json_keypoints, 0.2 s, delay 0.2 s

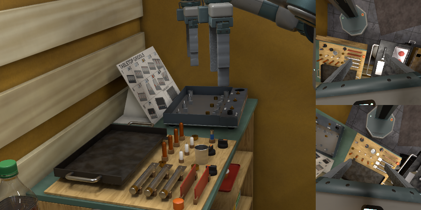R 498 -155 1226, 0 0 -100, 0 100 0, 128. L 466 240 1269, 0 -1 -100, 0 100 -1, 128. Base. Camera 602 1250 1528, 1 -95 -31, -100 1 -6
{"right": {"points": [498.1, -154.7, 1346.1, 497.8, -229.2, 1226.5, 497.8, -81.2, 1225.8]}, "left": {"points": [465.8, 240.9, 1389.2, 465.6, 314.2, 1268.8, 465.7, 166.2, 1269.6]}, "base": [0.0, 0.0, 0.000]}

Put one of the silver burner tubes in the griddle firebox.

{"right": {"points": [498.3, -158.4, 1345.6, 498.2, -232.4, 1225.6, 498.3, -84.4, 1225.6]}, "left": {"points": [466.4, 237.1, 1389.7, 466.1, 311.0, 1269.6, 466.2, 163.0, 1269.8]}, "base": [-1.2, 3.3, 0.022]}
